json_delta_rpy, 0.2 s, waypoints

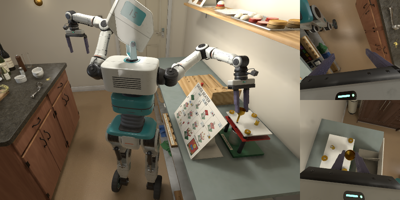R -84 -644 258, -44 -16 -89, -34 94 0, 40. L 328 502 384, 0 0 -100, 0 100 0, 128. Base. Camera -906 -289 835, 81 15 -56, 18 -98 -1

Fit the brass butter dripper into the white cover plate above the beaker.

{"right": {"position": {"x": -3.1, "y": -0.6, "z": -6.0}, "rotation": {"roll": -0.2, "pitch": 0.3, "yaw": 0.1}, "grip": 0.00}, "left": {"position": {"x": 0.4, "y": 0.2, "z": -0.2}}, "base": {"forward": 0.0, "left": 0.1, "turn_left": 0.0}}
